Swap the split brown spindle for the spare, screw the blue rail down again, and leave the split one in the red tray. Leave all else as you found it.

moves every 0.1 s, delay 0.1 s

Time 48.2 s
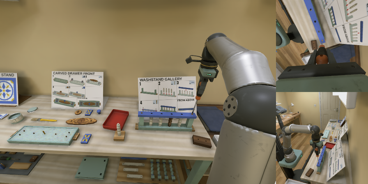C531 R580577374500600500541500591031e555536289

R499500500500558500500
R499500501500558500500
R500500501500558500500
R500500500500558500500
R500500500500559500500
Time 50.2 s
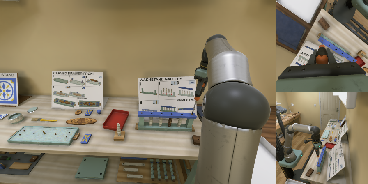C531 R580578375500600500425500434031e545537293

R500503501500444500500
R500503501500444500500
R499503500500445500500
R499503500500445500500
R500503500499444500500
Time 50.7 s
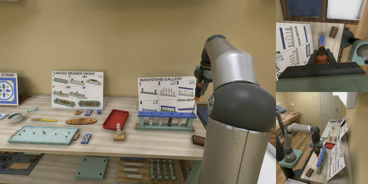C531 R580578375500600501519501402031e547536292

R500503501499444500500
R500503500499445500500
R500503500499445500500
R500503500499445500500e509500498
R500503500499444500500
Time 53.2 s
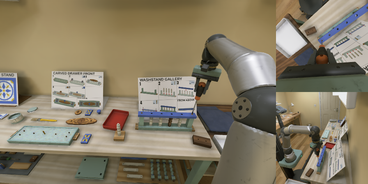C531 R580576374500600500418500557031e558537289

R490490500500527500500
R485491500500540500500
R482493501500549500500
R477494501500553500500
R472494502500553500500
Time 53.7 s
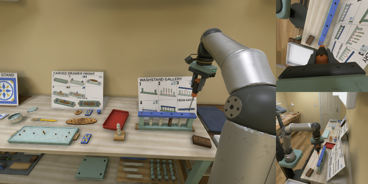C531 R573572375500600500472500596031e555536289

R470496501500553500500
R470498501500553500500
R470499501500554501500
R469500502500554501500
R469500502499554500500
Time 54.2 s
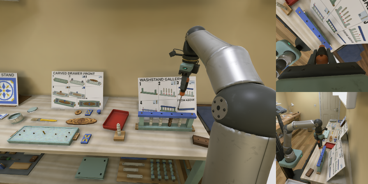C531 R556571375500600500567500574031e547535288

R469500502499554500500
R470500501500553500500
R470500501500553500500
R469500502500553500500
R469500502500554500500
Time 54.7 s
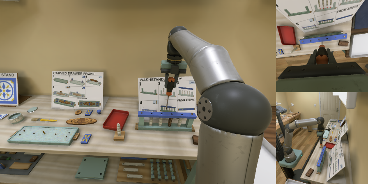C531 R539571377500600500598500481031e540535289

R470499501500554501500
R470500501501553501500
R470500502500553500500
R470499502500554500500
R470500502500554500500
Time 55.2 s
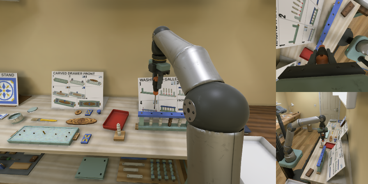C531 R522571377500600500535500406031e534535290

R471500500500554500500
R475500501500554500500
R479500501500552500500
R483499501500544500500
R486500501500533500500
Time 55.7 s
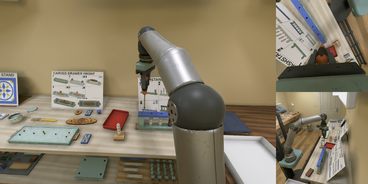C531 R508571378500600500440500420031e527537293

R492500500500519500500
hold
hold
R500500500500501500500
hold
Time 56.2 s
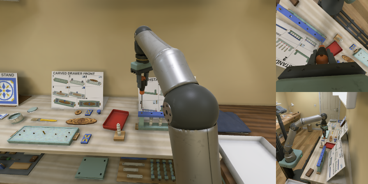C531 R505571378500600500422500437031e524538294

hold
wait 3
R500508500500505500500
R501516500500510500500
R501517500500509500500
R500513500500506500500
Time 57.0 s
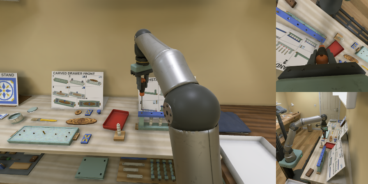C531 R505574378500600500417500444031e525537292

R500510500500503500500
R500508500
hold
R500503500
hold
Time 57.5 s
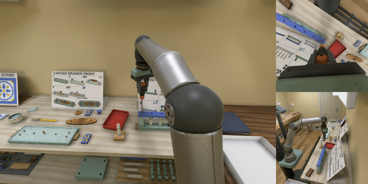C531 R505579378500600500414500449031e525536291

hold
R500503500500476500500
R499504501500451500500
R499504501500443500500
R499504501500442500500
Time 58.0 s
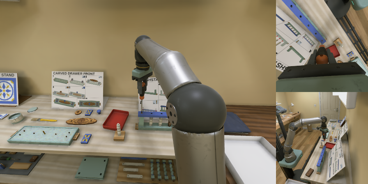C531 R505579378500600500456500410031e526536291

R499504501500441500500
R499504501499441500500
R499503500500442500500
R499503499500442500500
R499503500499441500500e509501503
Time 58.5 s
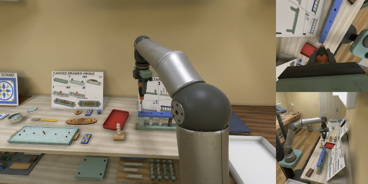C531 R505579378501600501561500421031e529536292

R500503500499441500500
R500503500499442501500
R499503500499442500500
R499503500499441500500
R500503499499442500500
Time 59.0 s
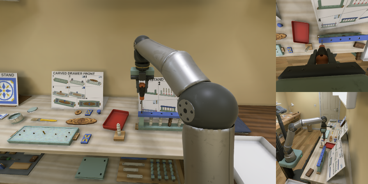C531 R505579378501600501600499509031e532536293

R500503499499442500500
R500503499499442500500
R501503500499442500500
R501503500499441500500
R501503500499441500500
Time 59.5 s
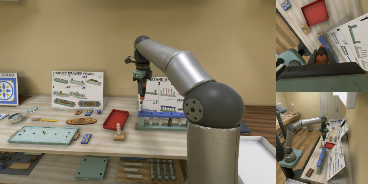C531 R505579378500600501537499593031e535536293

R501503500499442500500
R500503500499442500500
R500503500499441499500
R501503500499441500500
R501503501499446500500
